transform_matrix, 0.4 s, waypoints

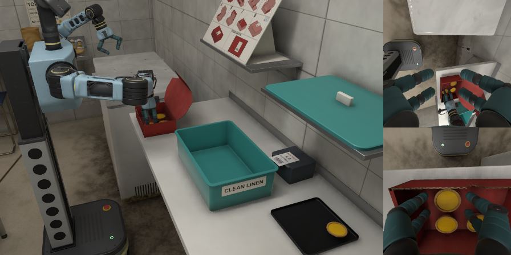R 406 -87 891, 0 0 -100, 2 100 0, 67, tips 19 -41 131, 19 41 131, -19 42 131, -19 -41 131. L 319 305 1131, 31 -14 -94, 95 4 31, 41, tips 19 28 113, 19 -29 113, -19 -29 113, -19 28 113. Base. Camera 159 -1431 1602, 28 83 -48, 94 -33 -1
right matrix: -1.000 0.018 0.002 0.406 0.018 1.000 0.003 -0.087 -0.002 0.003 -1.000 0.891; gripper: 0.067; thumb: 0.019 -0.041 0.131; index: 0.019 0.041 0.131; middle: -0.019 0.042 0.131; ring: -0.019 -0.041 0.131
left matrix: 0.007 0.951 0.309 0.319 0.990 0.038 -0.137 0.305 -0.142 0.307 -0.941 1.131; gripper: 0.041; thumb: 0.019 0.028 0.113; index: 0.019 -0.029 0.113; middle: -0.019 -0.029 0.113; ring: -0.019 0.028 0.113
base: 0.000 0.000 0.000

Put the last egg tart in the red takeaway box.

right matrix: -1.000 0.017 0.001 0.384 0.017 1.000 0.002 -0.121 -0.001 0.002 -1.000 0.969; index: 0.019 0.042 0.131; ring: -0.019 -0.042 0.131
left matrix: 0.007 0.951 0.310 0.318 0.990 0.037 -0.136 0.305 -0.141 0.308 -0.941 1.131; index: 0.019 -0.028 0.112; ring: -0.019 0.029 0.113
